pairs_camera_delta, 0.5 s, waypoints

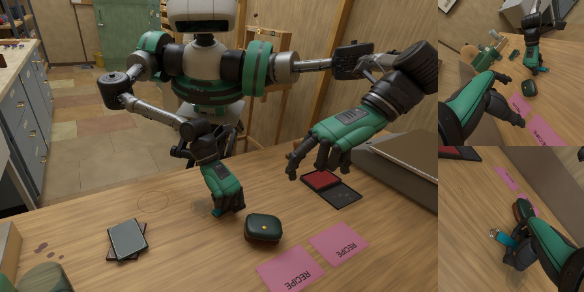R 18 162 617, -6 86 51, 72 39 -57, 10, tips 18 29 107, 18 64 108, 7 44 65, -10 42 58, -22 41 52. L 192 46 448, -5 85 52, 99 -3 15, 96, tips 15 9 124, 24 -102 126, 6 -103 126, -10 -40 66, -22 -39 59. Camera 462, 5 -85 -52

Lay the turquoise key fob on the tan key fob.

R: position x=+0 y=+1 z=+0 rotation rx=+0.0 ry=+0.0 rz=+0.1 grip=+9 thumb thumb_x=-1 thumb_y=-8 thumb_z=+0 index index_x=-1 index_y=+8 index_z=+0 middle middle_x=+0 middle_y=+0 middle_z=+2 ring ring_x=+0 ring_y=+0 ring_z=+2 little little_x=+1 little_y=-1 little_z=+1 | L: position x=+0 y=+1 z=+0 thumb thumb_x=+0 thumb_y=+1 thumb_z=+0 index index_x=+0 index_y=-1 index_z=+0 middle middle_x=+0 middle_y=+0 middle_z=+0 ring ring_x=+0 ring_y=+0 ring_z=+0 little little_x=+0 little_y=+0 little_z=+0
